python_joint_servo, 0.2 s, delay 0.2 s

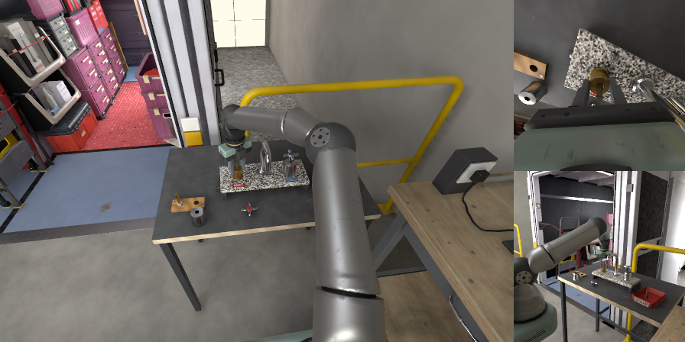R joints 17 63 54 69 -50 71 -172, 683 114 105, 0 0 -100, 47 -88 0, 35. Torso joints 541. Base. Head -8 44. Camera 14 138 736, 71 -10 -70, -15 -99 0
arm.servo_j([0.288, 1.105, 0.946, 1.198, -0.873, 1.237, -3.000])
arm.gripper.move(0.035)
torso.move(0.541)
base.move(0.000, 0.000, 0.000)
head.move(-0.147, 0.770)

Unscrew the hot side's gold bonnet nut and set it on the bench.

arm.servo_j([0.287, 1.098, 0.940, 1.201, -0.864, 1.233, -2.964])
arm.gripper.move(0.050)
